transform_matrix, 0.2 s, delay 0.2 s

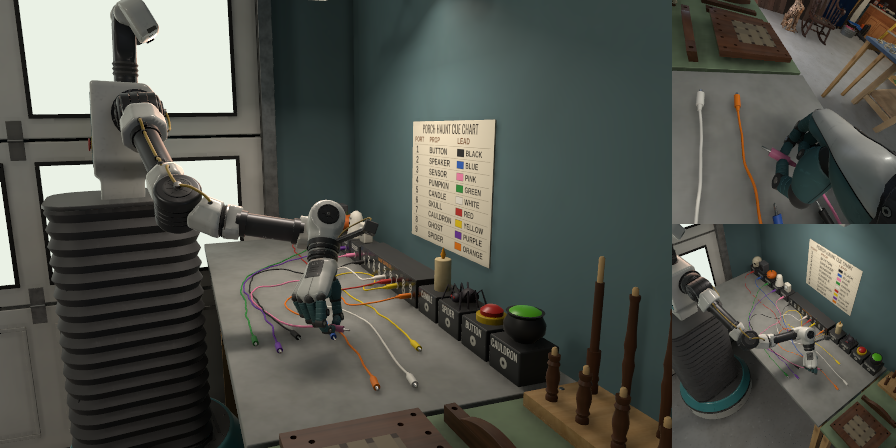R 285 -738 43, 16 -18 -97, -76 -65 0, 1, tips 17 34 107, 19 53 109, 7 45 63, -10 43 56, -22 42 51. Base. Camera -75 -1548 419, 41 89 -19, 91 -42 -2
matrix: 0.626 -0.764 0.158 0.285 -0.741 -0.646 -0.183 -0.738 0.242 -0.003 -0.970 0.043; gripper: 0.001; thumb: 0.017 0.034 0.107; index: 0.019 0.053 0.109; middle: 0.007 0.045 0.063; ring: -0.010 0.043 0.056; little: -0.022 0.042 0.051
base: 0.000 0.000 0.000

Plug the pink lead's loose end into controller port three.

matrix: 0.755 -0.636 0.160 0.297 -0.621 -0.771 -0.136 -0.687 0.210 0.004 -0.978 0.044; gripper: 0.000; thumb: 0.017 0.035 0.104; index: 0.021 0.043 0.102; ring: -0.010 0.044 0.055; little: -0.021 0.042 0.051
base: 0.000 0.000 0.001
